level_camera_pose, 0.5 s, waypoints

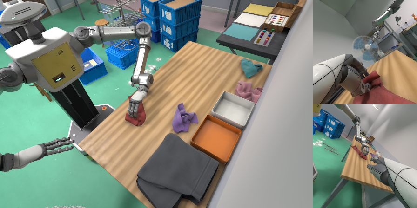R -518 682 266, 17 98 12, 81 -21 55, 39, tips 30 105 101, 29 155 104, 5 166 110, -18 153 110. L -191 767 546, -20 78 -59, 25 62 74, 18, tips 16 -33 134, 25 -68 135, 7 -68 136, -11 -68 131. Base. Camera 1601, -5 78 63, 100 7 0
R371670317517598512581479555039t500500500i500500500m500500500r500500500 L452692386480578441525562574018t500500500i500500500m500500500r500500500 B500500500

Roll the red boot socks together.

R371670317518598512581479555040t500499501r500503496 L453692388488593464529538588022t500503500i500496500m500496500r500496500
